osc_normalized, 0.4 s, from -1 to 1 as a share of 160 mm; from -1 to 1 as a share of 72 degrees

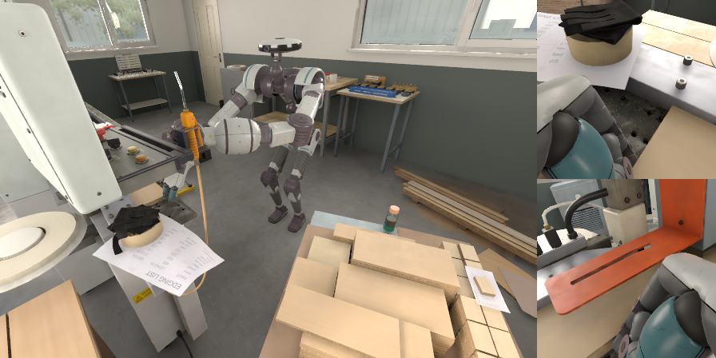R 984 -123 913, 56 36 -74, 51 -86 -3, 0, tips 30 55 100, 27 52 150, 8 55 93. L 1041 78 918, 21 -44 -87, -75 -64 15, 0, tips 29 -54 100, 26 -60 154, 9 -55 93. Base. Camera 1431 859 1461, -69 -51 -52, -58 81 -3

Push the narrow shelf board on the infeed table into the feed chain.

[0.000, 0.000, 0.000, 0.000, 0.000, 0.000, 1.00, 0.000, 0.000, 0.000, 0.006, -0.008, -0.002, 0.000, 0.000, 0.000, -0.339, 0.034, 0.058, 0.000, 0.000, 0.000, 1.00, 0.000, 0.000, 0.000, -0.004, -0.004, 0.002, 0.000, 0.000, 0.000, -0.001, -0.001, -0.001]
